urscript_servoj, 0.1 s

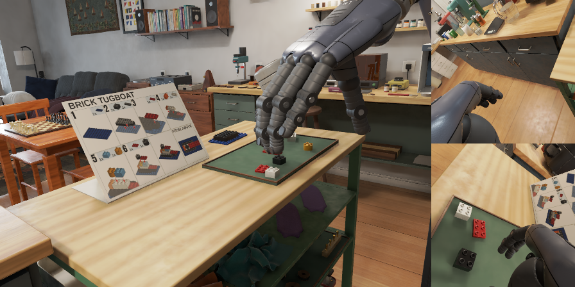R joints 1 66 107 117 -36 -115 -136, 289 -389 85, 0 0 -100, 94 33 0, 51, tips 15 14 124, 23 80 125, 6 80 125, -10 41 66, -22 39 59. L joints 25 56 -13 98 21 -115 2, 535 284 296, 0 0 -100, -100 0 0, 96, tips 15 12 123, 21 -106 124, 4 -106 125, -13 -107 122, -28 -104 102. Torso joints 645. Base. Camera 731 606 396, -23 -93 -29, -96 26 -6
servoj([0.0097, 1.1494, 1.8612, 2.0396, -0.6268, -2.0134, -2.3723]) # right
rq_move(120) # right
set_thumb([0.015, 0.014, 0.124]) # right
set_index([0.023, 0.080, 0.125]) # right
set_middle([0.006, 0.080, 0.125]) # right
set_ring([-0.010, 0.041, 0.066]) # right
set_little([-0.022, 0.039, 0.059]) # right
servoj([0.4369, 0.9775, -0.2286, 1.7186, 0.3716, -2.0028, 0.0305]) # left
rq_move(0) # left
set_thumb([0.015, 0.012, 0.123]) # left
set_index([0.021, -0.106, 0.124]) # left
set_middle([0.004, -0.106, 0.125]) # left
set_ring([-0.013, -0.107, 0.122]) # left
set_little([-0.028, -0.104, 0.102]) # left
set_torso([0.645])
set_base([0.000, 0.000, 0.0000])

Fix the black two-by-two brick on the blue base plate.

servoj([-0.0242, 1.1887, 1.9078, 2.0475, -0.7153, -2.0109, -2.5226]) # right
set_middle([0.006, 0.079, 0.125]) # right
set_ring([-0.010, 0.041, 0.065]) # right
set_little([-0.022, 0.040, 0.059]) # right
